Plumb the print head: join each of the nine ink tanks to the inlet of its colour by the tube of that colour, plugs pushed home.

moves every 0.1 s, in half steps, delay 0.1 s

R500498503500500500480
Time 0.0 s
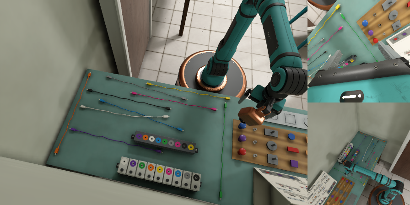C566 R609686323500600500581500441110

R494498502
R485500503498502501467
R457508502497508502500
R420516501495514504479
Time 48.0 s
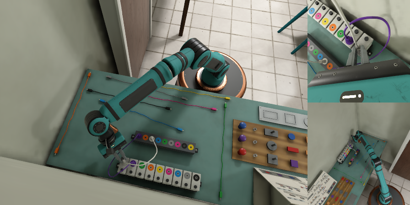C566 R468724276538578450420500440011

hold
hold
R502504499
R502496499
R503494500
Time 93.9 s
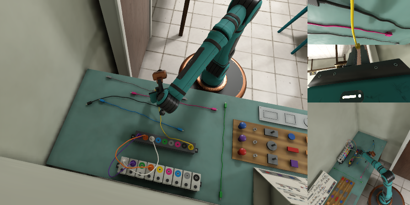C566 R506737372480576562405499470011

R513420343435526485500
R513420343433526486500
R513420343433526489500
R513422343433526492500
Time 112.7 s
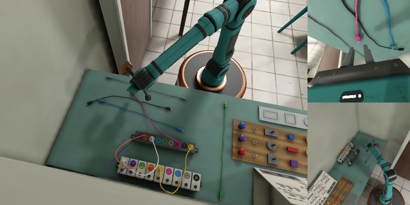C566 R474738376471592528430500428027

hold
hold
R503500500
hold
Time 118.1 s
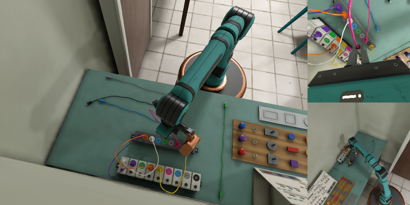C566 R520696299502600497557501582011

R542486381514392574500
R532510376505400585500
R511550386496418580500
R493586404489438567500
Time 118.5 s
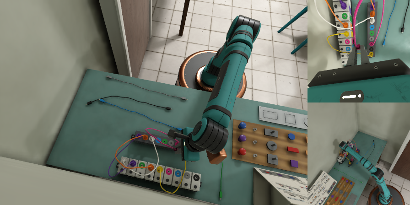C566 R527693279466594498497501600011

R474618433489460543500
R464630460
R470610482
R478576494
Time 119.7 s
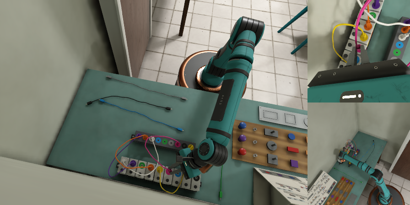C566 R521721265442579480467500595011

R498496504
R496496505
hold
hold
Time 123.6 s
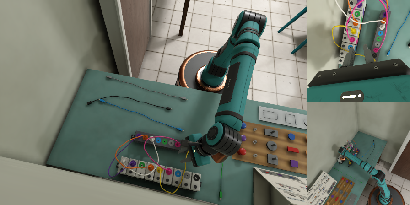C566 R531701279459591492482500598027

R526602632504548423500
R527604633498548422500
R527604633492548424500
R524608626489546429500
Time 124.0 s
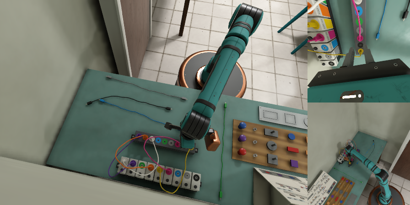C566 R535718299500600500508500600027

R521606611487540438500
R516590580489530454500
R510566552493518470500
R506536525497510485500
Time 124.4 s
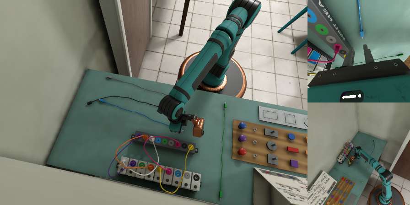C566 R539735318534593488532500595027

hold
hold
hold
hold
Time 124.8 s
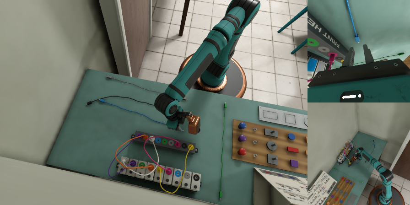C566 R540740321540591485536499593027

hold
hold
R503500500
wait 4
R501500502496500495500
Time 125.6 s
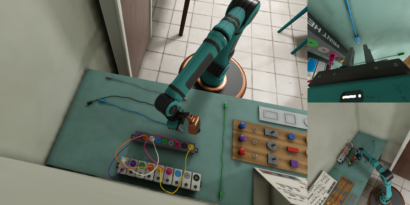C566 R540740321540591485536499593027

R501506502494500485500
R501518502486500463500
R500530500480502445500
R499538498477502438500
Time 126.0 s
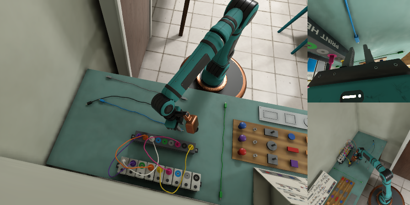C566 R540742321550585481536500593027

R499538498478502442500
R500534500484500460500
R501526502491500477500
R501514502
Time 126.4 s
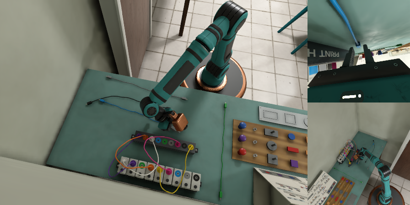C566 R540748321571565472536500593027

R503506500499500498472
R503500500500500500500
hold
hold
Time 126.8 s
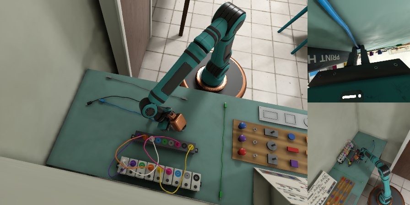C566 R540750321574561471536500593011

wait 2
R498482501501498504500
R493466500504492512500
R486446498508482529500
R479438495513470545500
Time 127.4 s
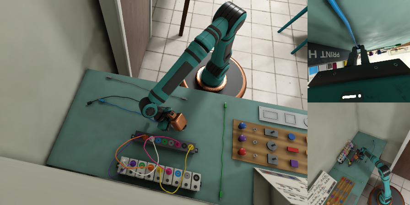C566 R539747321572564474534500594011

R477444492516460563500
R476454490514454574500
R476464490508452580500
R475466489502452582500
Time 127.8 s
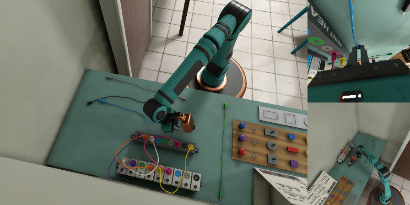C566 R535739319549587494512500599011

R475468489497452581500
R476468488492450582500
R476468488487450581500
R476468488480450581500
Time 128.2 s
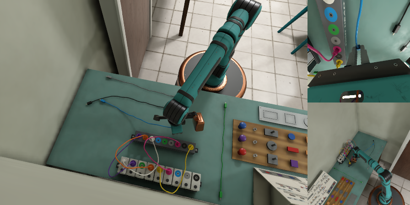C566 R531735318511599501488500599011

R472470485473450579500
R464476481468450575500
R434494456468454565500
R404514436470462554500
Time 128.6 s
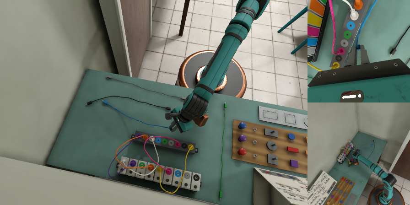C566 R525730315464592483457500590011

R406526435478474535500
R429526453486486522500
R464516477493494510500
hold
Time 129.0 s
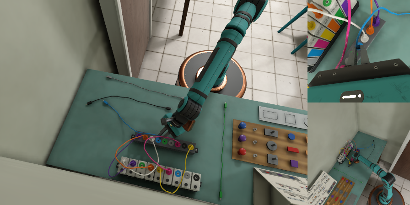C566 R511733305450580467444500583011

R497504500
hold
hold
hold
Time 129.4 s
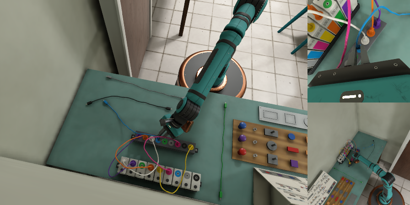C566 R510734304450579466444500583011

hold
R500504500
R499508498
R499514498
R500516500
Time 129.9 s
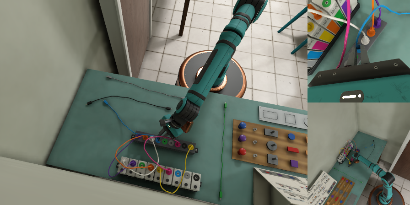C566 R510735304450579466444500583011

R501518502
R501522502
R500524500
R500524500
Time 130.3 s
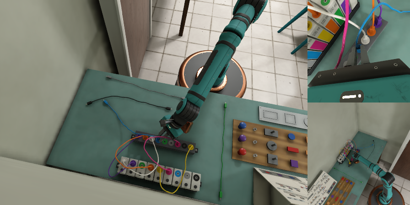C566 R510737304449578465444500583011

hold
hold
hold
R500506500
R500496500
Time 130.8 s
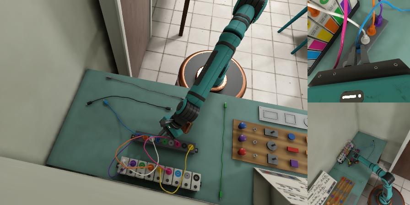C566 R510738304448578465444500583011

R500494500
hold
hold
R501494502498500501510
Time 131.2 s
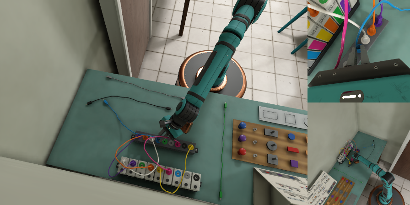C566 R510738304450580466444500583011

R501494502498500501509
hold
hold
R502496503
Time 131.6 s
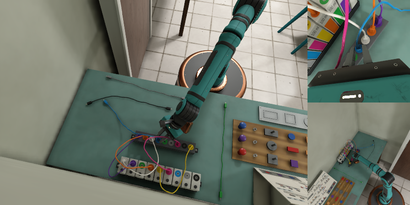C566 R510737304450579466444500583020

R509490509
R521478519500502497500
R539454544507510490500
R547432569514524478500
R528426591522552455500
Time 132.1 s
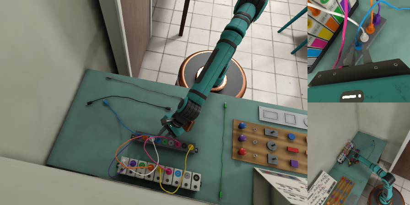C566 R512735306450580467445500583020

R498436600525580432500
R462456594520602424500
R441474582512612427500
R427488567502618444500
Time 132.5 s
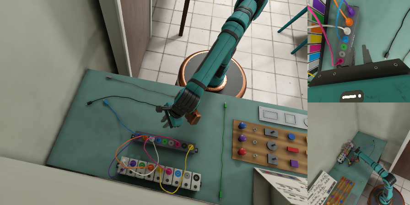C566 R514724321471595492480502598020

R421500554496620464507
R417508545494622477500
R419510541491620484500
R418512540491620487500
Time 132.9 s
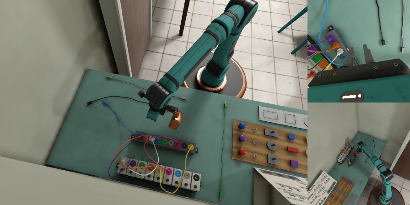C566 R502724331496600502547501588027

R419510538487620489500
R418512537485620493500
R419512538485620496500
R419512538483618500500
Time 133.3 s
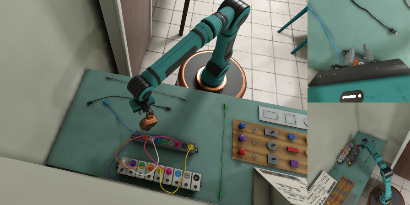C566 R488726338502600495593500537027

R420512536484618502500
R420512536484620504500
R420512536483620507500
R421512537485620511500
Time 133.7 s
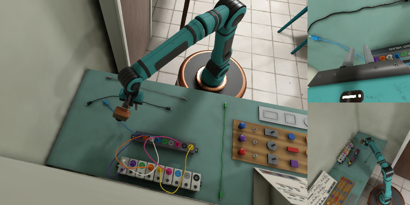C566 R474728344496599486595499469027

R419510538488618514500
R420510536492618516500
R420510536493620517500
R420510536497620520500
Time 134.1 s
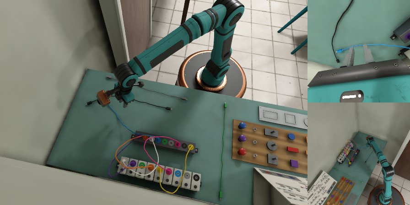C566 R461731350481597487554499416027

R418510537500620520500
R418510537502620520500
R420514536504618519500
R425518532507612517500
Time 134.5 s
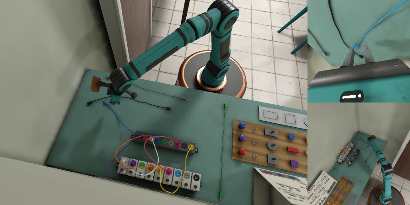C566 R447733357468595504487500401027

R433528531508600514500
R452532522508574511500
R469530515507546507500
R487518507505522504500
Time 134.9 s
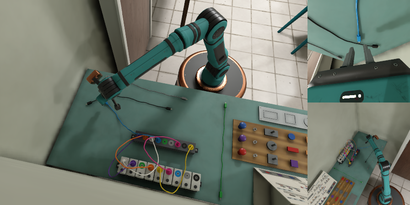C566 R435738362470592526434499425027

hold
hold
hold
R503496500
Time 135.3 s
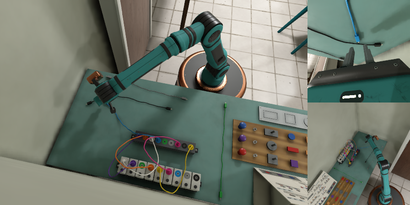C566 R433740363471591531427500432027

hold
hold
R504494499
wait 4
R503500500505500504500
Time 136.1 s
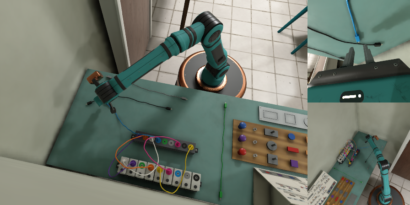C566 R434740362471591531427500432027

R503506500511500512500
R503518500529500526500
R502528499542502541500
R505536496548500547500
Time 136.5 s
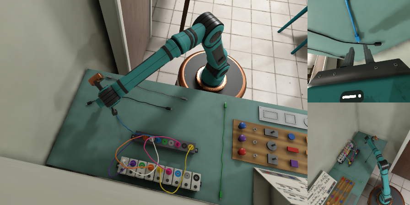C566 R433742363464585539427500432027

R502540496544500544500
R503534498531500529500
R502526499517500517500
R503514500
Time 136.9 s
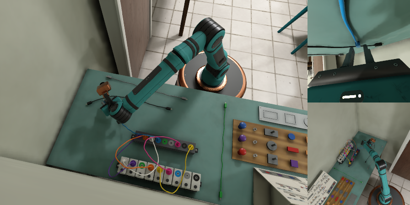C566 R434749362448563557426500432027

R503504500502500503472
hold
hold
hold
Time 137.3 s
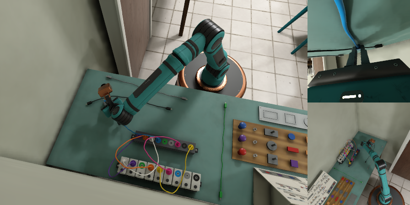C566 R434750362446561558426500432012

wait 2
R510480493499494498500
R521462485496484495500
R543438464489462488500
R566426445484438482500
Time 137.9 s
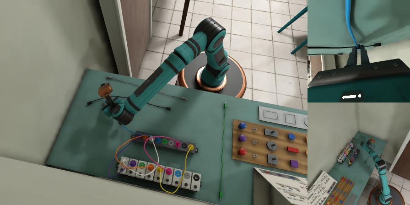C566 R435747361445563555430500429011

R583424428483414473500
R595434419484402467500
R594446418486398463500
R590452420490402463500
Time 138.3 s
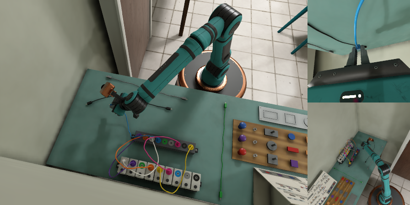C566 R448736349438576521469502405011

R587454423496404464500
R586454424502406464500
R589454421506404464500
R594452418513398463500
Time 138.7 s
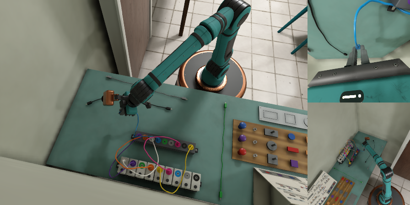C566 R462729336453588490524502403011

R599450414519394464500
R602448412525390467500
R602448412528390470500
R602450412534390475500
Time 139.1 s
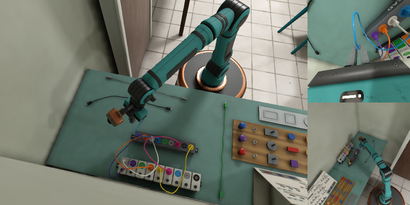C566 R478721322480596481575502434011

R602450412538390480500
R602450412541390488500
R602450412543392494500
R602450412543392501500
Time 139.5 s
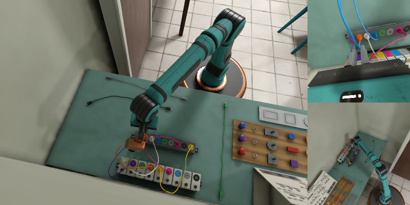C566 R494713307498600496600502491011

R602450412542392507500
R602450412539392514500
R603450414537392520500
R601450415531392527500
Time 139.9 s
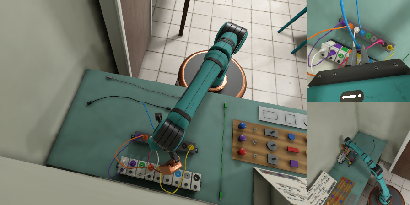C566 R510706292489598516585501552011

R600450413528392532500
R599450414523392535500
R594458415515394538500
R584476418510398537500
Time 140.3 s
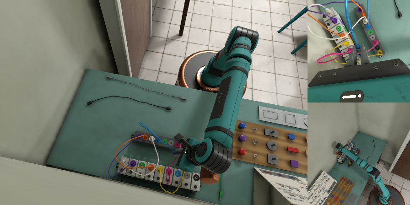C566 R527698277461590516538500592011

R565506426503410535500
R531550441499430526500
R500590458497454517500
R475618476
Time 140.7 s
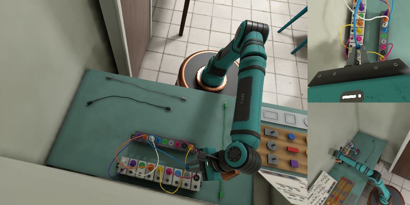C566 R536700265441581495490499599011

R467618489
R473590497
R484552502
R492522503
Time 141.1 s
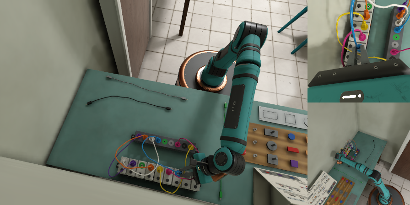C566 R532718262440579490483500599011

R498508504
R498502504500500500500
hold
hold
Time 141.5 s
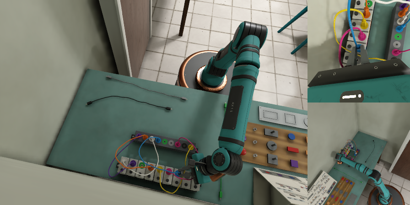C566 R532721262440580490483500599011

hold
hold
hold
R500498503
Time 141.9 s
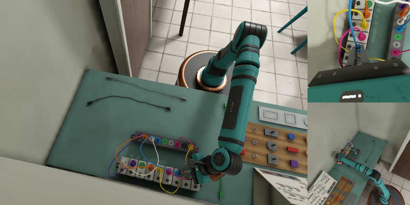C566 R531721262440579490483500599011

R498498504
hold
hold
R498496504
